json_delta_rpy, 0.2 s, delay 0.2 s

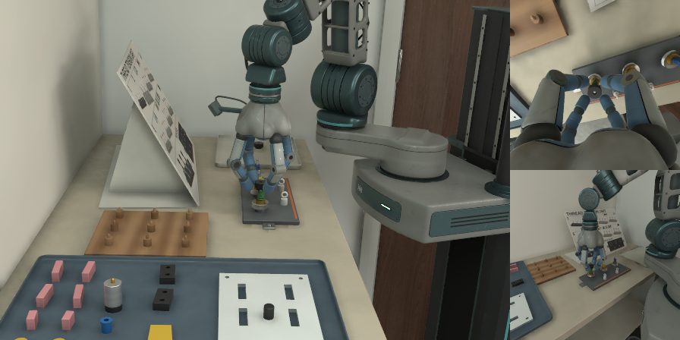R 424 32 74, 0 -1 -100, -99 -17 0, 34, tips 0 -27 157, 27 0 158, 0 26 158, -27 0 157. Base. Camera 872 1170 504, -34 -89 -32, -94 34 4

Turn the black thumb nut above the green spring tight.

{"arm": {"position": {"x": -0.8, "y": 0.2, "z": -0.1}, "rotation": {"roll": 0.0, "pitch": 0.0, "yaw": -1.2}, "grip": 0.18, "thumb": {"thumb_x": 0.0, "thumb_y": 4.6, "thumb_z": 0.8}, "index": {"index_x": -5.9, "index_y": 0.0, "index_z": 0.1}, "middle": {"middle_x": 0.0, "middle_y": -4.9, "middle_z": 0.1}, "ring": {"ring_x": 3.7, "ring_y": 0.0, "ring_z": 1.1}}}
